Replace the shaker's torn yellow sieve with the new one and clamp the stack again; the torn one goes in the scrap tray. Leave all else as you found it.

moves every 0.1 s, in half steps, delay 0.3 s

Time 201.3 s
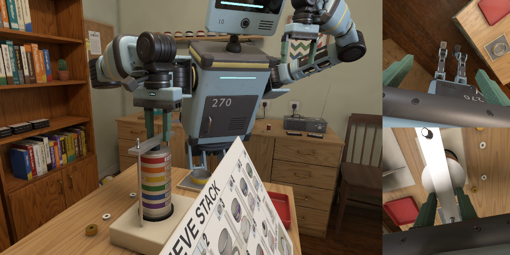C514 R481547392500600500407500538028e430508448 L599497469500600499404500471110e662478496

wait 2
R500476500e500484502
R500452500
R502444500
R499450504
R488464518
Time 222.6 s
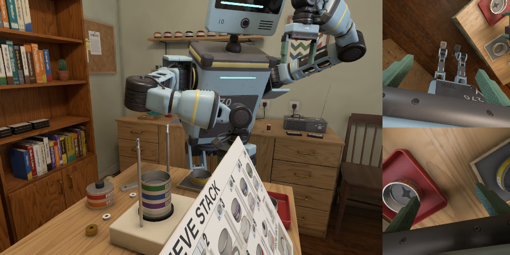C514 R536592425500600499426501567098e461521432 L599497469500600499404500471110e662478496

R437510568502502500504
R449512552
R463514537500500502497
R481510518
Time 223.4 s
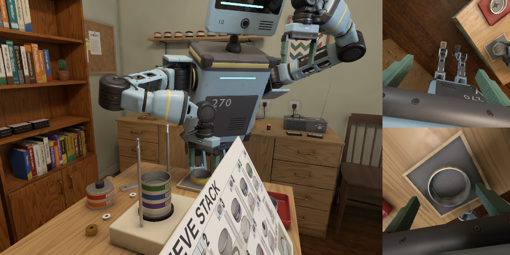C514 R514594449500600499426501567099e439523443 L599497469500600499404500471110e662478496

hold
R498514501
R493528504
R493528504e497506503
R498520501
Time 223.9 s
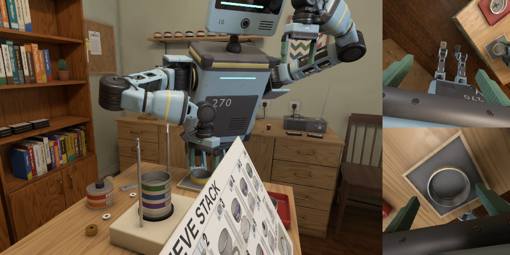C514 R514594449500600500426500567099e439523442 L599497469500600499404500471110e662478496

R500518500
R500520500
hold
hold
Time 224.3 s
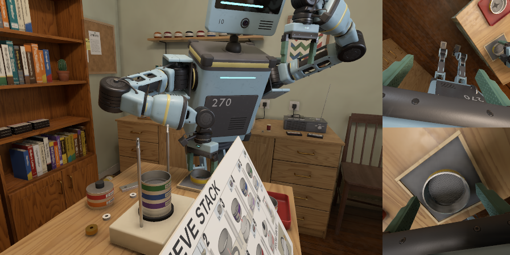C514 R513599450500600500426500567099e438524443 L599497469500600499404500471110e662478496

R500500500500500500469
hold
hold
hold
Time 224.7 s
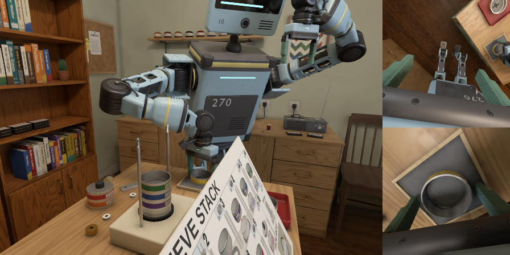C514 R513602450500600500426500567099e439526443 L599497469500600499404500471110e662478496

hold
hold
hold
hold
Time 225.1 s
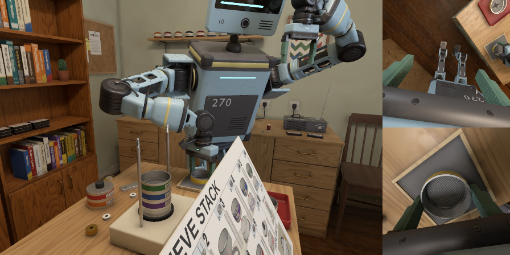C514 R513602450500600500426500567079e439526443 L599497469500600499404500471110e662478496

R500480500
R498460500
R496446489
R493440476
R491428461
R489420450
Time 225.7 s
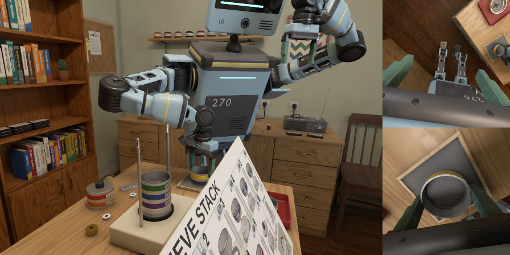C514 R512596450500600500426500567079e438524443 L599497469500600499404500471110e662478496

R489416442e488456507
R491418440e493456504
R492420439
R492422437
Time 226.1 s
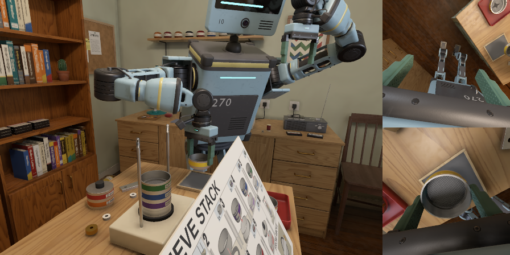C514 R510580440500600500426500567079e434516445 L599497469500600499404500471110e662478496

R493424435
R493426433500500500500
R494428429
R492430426500500500500
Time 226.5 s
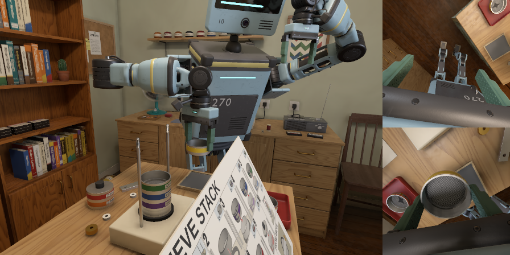C514 R509562426500600500426500567079e433508446 L599497469500600499404500471110e662478496

R487436425e521472488
R484440420e523470489
R476452418500500500500
R466464418
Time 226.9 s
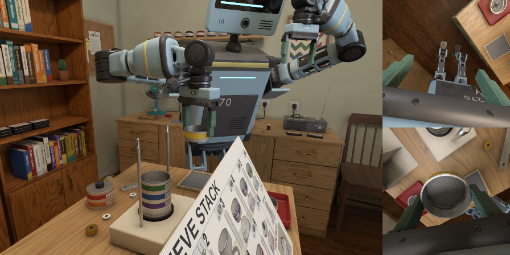C514 R507547410500600500426500567079e437503444 L599497469500600499404500471110e662478496

R455496428
R446522442
R437550463
R433566480
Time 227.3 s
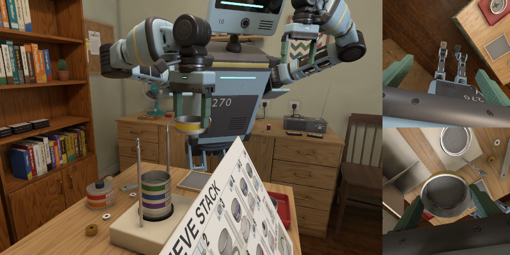C514 R500537392500600501426500567079e442498441 L599497469500600499404500471110e662478496

R435578497
R445578508
R461564509
R476546507
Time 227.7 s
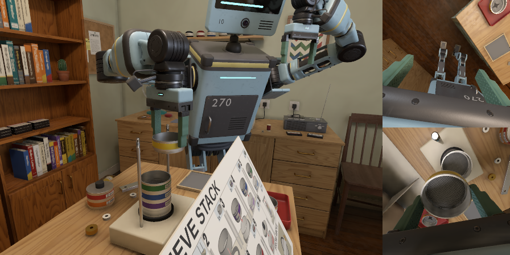C514 R487549385500600500426500567079e438503443 L599497469500600499404500471110e662478496

R491524504
R498506501
hold
hold
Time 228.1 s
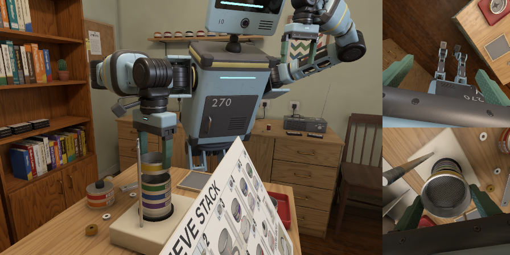C514 R479562387500600500426500567079e431509447 L599497469500600499404500471110e662478496

R501508502
R503516503
R503520503e500498500
R502520500
R502520500
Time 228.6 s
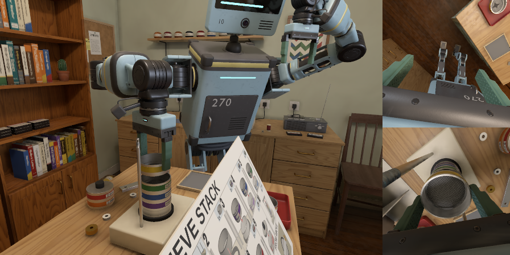C514 R479563387500600500426500567079e431509448 L599497469500600499404500471110e662478496

R500520500
R500512500
hold
hold
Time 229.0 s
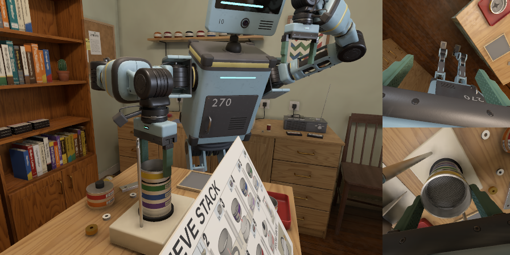C514 R479567387500600500426500567079e431510448 L599497469500600499404500471110e662478496

R500502500500500500514
R500502500500500500512
hold
hold
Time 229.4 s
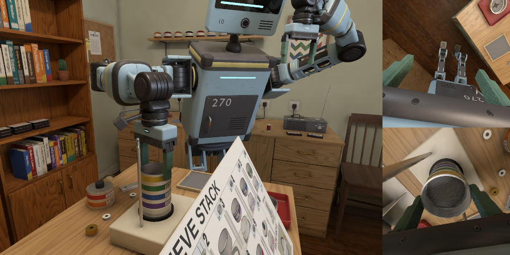C514 R479569387500600500426500567079e431510448 L599497469500600499404500471110e662478496

hold
hold
R500488500
R498474501
R488454509500496498500
